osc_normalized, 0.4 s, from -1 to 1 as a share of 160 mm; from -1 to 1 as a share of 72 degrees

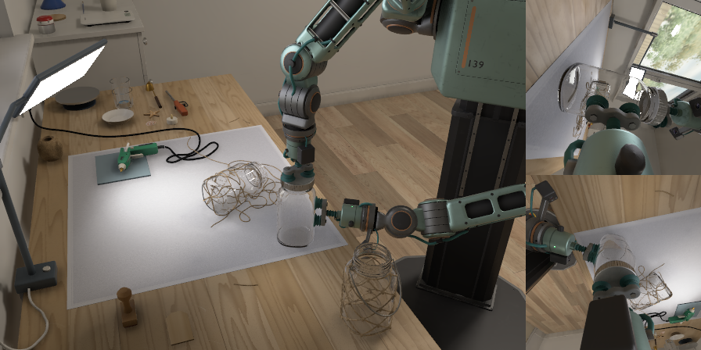R 442 -353 167, 1 -1 -100, 76 -65 1, 0. L 435 -313 84, 25 -97 1, 0 1 100, 0. Camera 1340 40 777, -75 -40 -52, -46 89 -2

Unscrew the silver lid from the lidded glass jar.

[0.003, 0.002, -0.009, -0.002, -0.005, 0.225, 1.00, 0.000, 0.005, 0.004, 0.000, 0.000, 0.000, 1.00]
